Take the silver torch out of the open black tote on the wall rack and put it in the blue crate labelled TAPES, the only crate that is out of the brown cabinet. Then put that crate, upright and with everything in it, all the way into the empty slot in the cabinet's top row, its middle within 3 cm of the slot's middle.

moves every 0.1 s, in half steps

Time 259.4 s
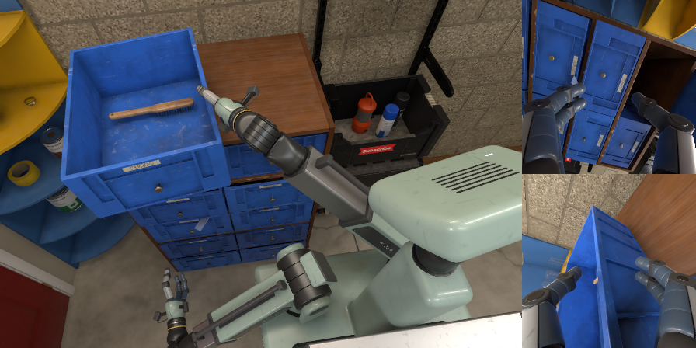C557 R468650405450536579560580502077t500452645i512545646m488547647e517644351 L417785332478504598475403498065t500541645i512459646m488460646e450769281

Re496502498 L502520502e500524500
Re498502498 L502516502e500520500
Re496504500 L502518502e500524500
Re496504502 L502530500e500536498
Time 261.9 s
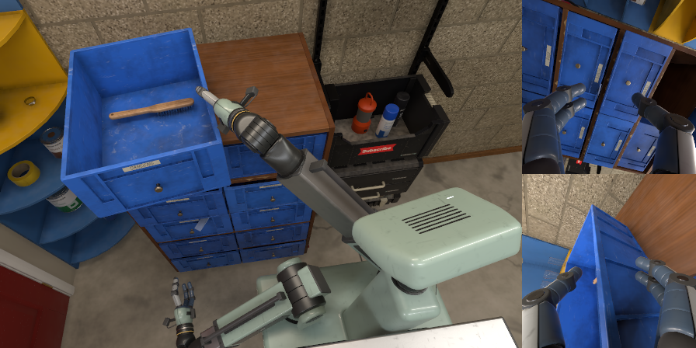C557 R467652406450536579560580502077t500452645i512545646m488547647e514648352 L417812332478504598475403498065t500541645i512459646m488460646e451797281

R477518514
R479516514
R483514511
R489510509
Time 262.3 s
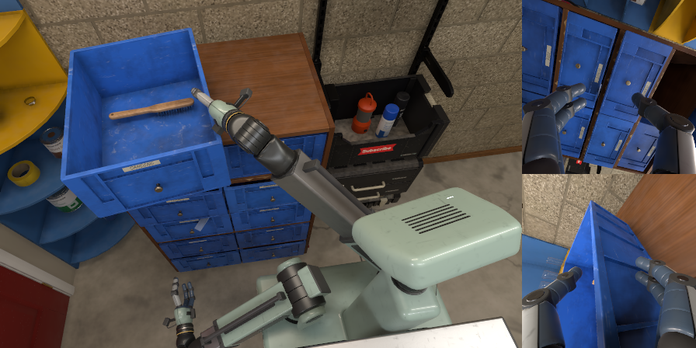C557 R463654407450536579560580502077t500452645i512545646m488547647e511650354 L417812332478504598475403498065t500541645i512459646m488460646e451797281

hold
hold
Rt500503500i500495500m500495500
hold
Rt500503500i500495500m500495500
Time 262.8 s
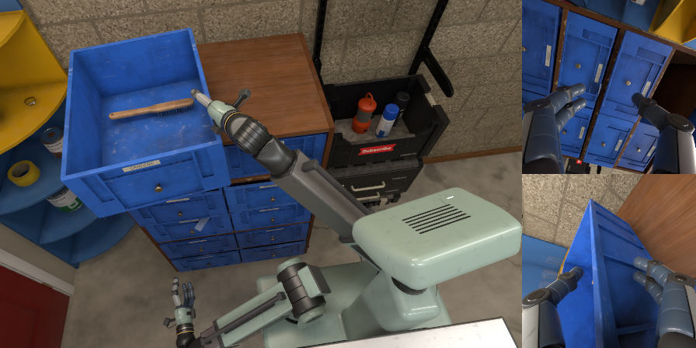C557 R463655408450536579560580502070t500455645i512542646m488543647e511650354 L417812332478504598475403498065t500541645i512459646m488460646e451797281

Rt500505500i500495500m500495500
Rt500505500i500495500m500495500
Rt500505500i500495500m500495500
Rt500505500i500495500m500495500
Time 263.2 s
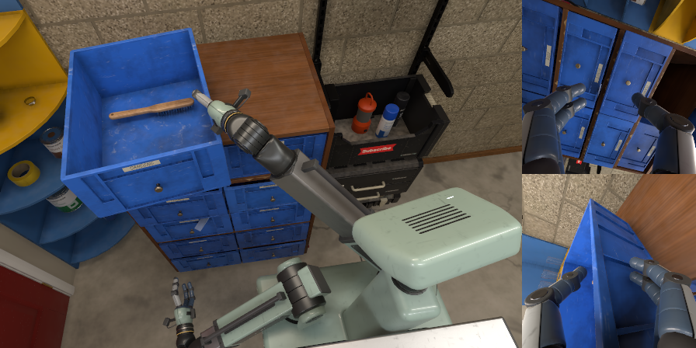C557 R463655408450536579560580502059t500460645i512536646m488537647e511650354 L417812332478504598475403498065t500541645i512459646m488460646e451797281

Rt500505500i500495500m500495500
Rt500505500i500495500m500495500
Rt500505500i500495500m500495500
Rt500505500i500495500m500495500
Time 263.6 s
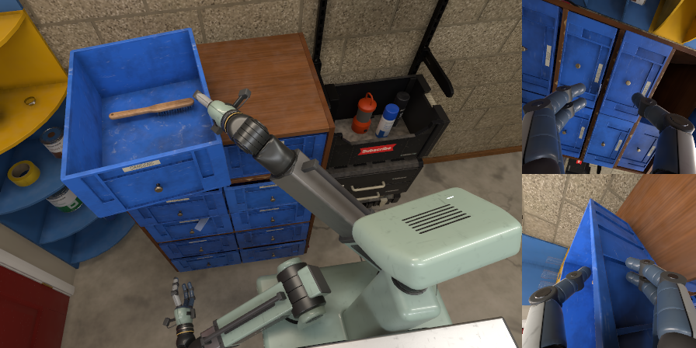C557 R463655408450536579560580502048t500466645i512531647m488532647e511650354 L417812332478504598475403498065t500541645i512459646m488460646e451797281

Rt500505500i500495500m500499500
Rt500505500i500495500
Rt500505500i500495500m500501500
Rt500505500i500495500
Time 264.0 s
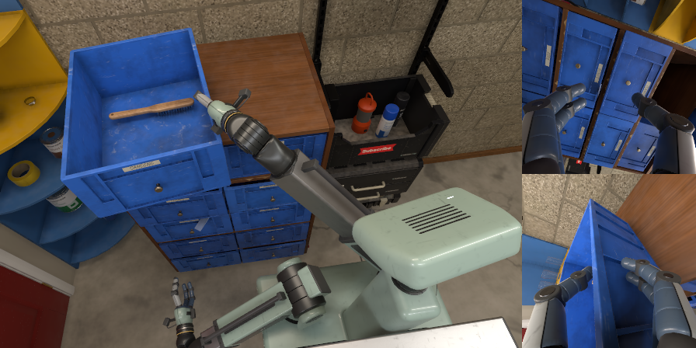C557 R463655408450536579560580502040t500472645i512525646m488532647e511650354 L417812332478504598475403498065t500541645i512459646m488460646e451797281

Rt500505500i500495500
Rt500505500i500495500
Rt500505500i500495500
Rt500505500i500495500
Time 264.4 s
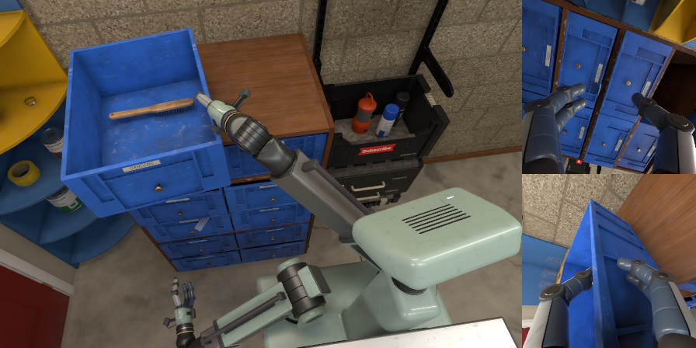C557 R463655408450536579560580502030t500479645i512519646m488533647e511650354 L417812332478504598475403498065t500541645i512459646m488460646e451797281

Rt500504500i500495500
Rt500504500i500495500
Rt500504500i500495500
Rt500504500i500495500
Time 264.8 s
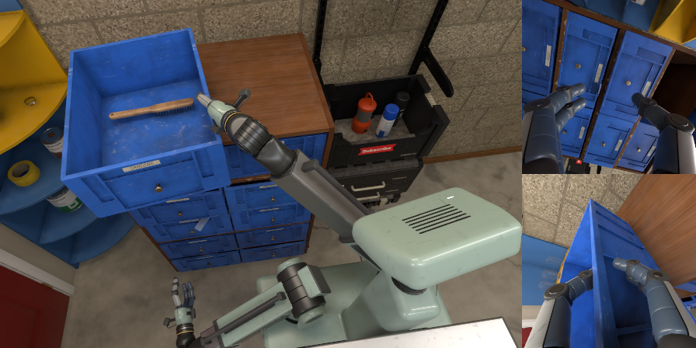C557 R463655408450536579560580502024t500483645i512514647m488533647e511650354 L417812332478504598475403498065t500541645i512459646m488460646e451797281

R502500504500502500500t500499500i500495500
Ri500495500
Ri500495500
Ri500495500
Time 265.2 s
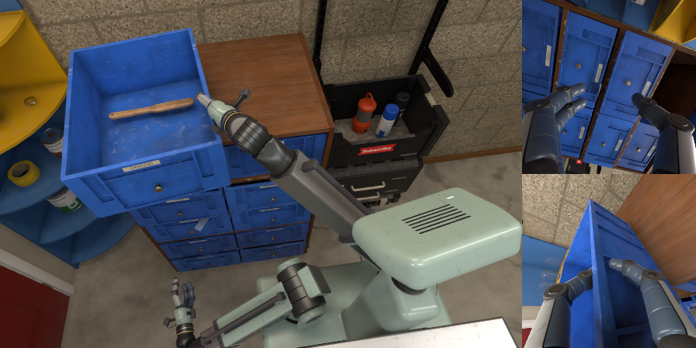C557 R463655408450536579560580501022t500481645i512507647m488533647e511650354 L417812332478504598475403498065t500541645i512459646m488460646e451797281

Rt500505498i500497498m500496499
Rt500512496i500494496m500490498
Rt500513495i500494496m500490498
Rt500512495i500494497m500490498
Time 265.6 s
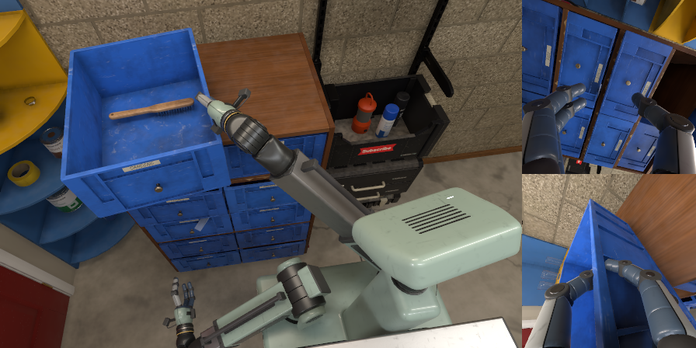C557 R463655408450536579560580502014t500485644i512501643m488530646e510650354 L417812332478504598475403498065t500541645i512459646m488460646e451797281

Rt500514494i500495498m500487497
Rt500516493i500493497m500485497
Rt500518491i500492496m500483496
Rt500520490i500490495m500481495
Rt500523488i500488493m500479494
hold
Rt500523488i500487493m500478494
hold
R502498502
R502496502501500506500
R502494502503500508500
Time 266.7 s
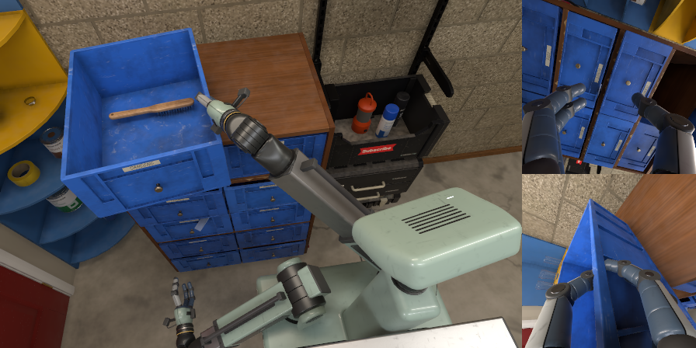C557 R463655408451537579561579502012t500487644i512501643m488529646e510650354 L417812332478504598475403498065t500541645i512459646m488460646e451797281

R502490502505500510500
R502486502505500512500
R502480500505500514500
R502476500507500515500i500485492
